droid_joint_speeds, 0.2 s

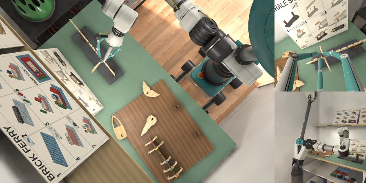R joints 144 96 -90 116 -91 92 -13, 536 -448 185, 55 -3 -83, -71 -55 -45, 20, tips 0 -16 200, 14 8 200, -14 8 199. Torso joints 129. Base. Camera 624 -103 1468, -8 -9 -99, -73 68 0

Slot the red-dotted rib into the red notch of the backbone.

[-0.02, -0.39, 0.14, 0.10, 0.06, 0.12, 0.53, 0.88, 0.000, 0.000, 0.000, 0.000, 0.000, 0.000, 0.000, 0.000, 0.000, 0.000, 0.000, 0.000, 0.00]
